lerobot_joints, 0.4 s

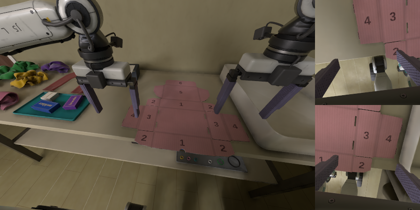R joints 113 46 -90 104 -70 103 -120, 424 -209 141, 0 0 -100, 0 -100 0, 128. L joints 112 47 -90 113 -70 99 -112, 390 189 117, 0 0 -100, 1 -100 0, 128. Torso joints 195. Base. Head 9 43. Camera 152 13 389, 72 11 -68, 15 -99 0
{"right_j1.pos": 113.0, "right_j2.pos": 46.2, "right_j3.pos": -89.7, "right_j4.pos": 103.7, "right_j5.pos": -70.2, "right_j6.pos": 102.6, "right_j7.pos": -120.3, "right_grip.pos": 100, "left_j1.pos": 111.7, "left_j2.pos": 46.9, "left_j3.pos": -89.8, "left_j4.pos": 113.1, "left_j5.pos": -70.0, "left_j6.pos": 99.1, "left_j7.pos": -111.9, "left_grip.pos": 100, "t1.pos": 194.9, "forward.pos": 0.0, "left.pos": 0.0, "turn_left.pos": 0.0, "pan.pos": 8.6, "tilt.pos": 43.1}

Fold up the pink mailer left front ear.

{"right_j1.pos": 108.1, "right_j2.pos": 30.0, "right_j3.pos": -93.7, "right_j4.pos": 93.8, "right_j5.pos": -74.3, "right_j6.pos": 94.8, "right_j7.pos": -116.5, "right_grip.pos": 100, "left_j1.pos": 105.0, "left_j2.pos": 50.9, "left_j3.pos": -95.7, "left_j4.pos": 121.5, "left_j5.pos": -78.9, "left_j6.pos": 90.1, "left_j7.pos": -108.9, "left_grip.pos": 69, "t1.pos": 195.1, "forward.pos": -0.1, "left.pos": -0.1, "turn_left.pos": 0.0, "pan.pos": 8.6, "tilt.pos": 43.1}
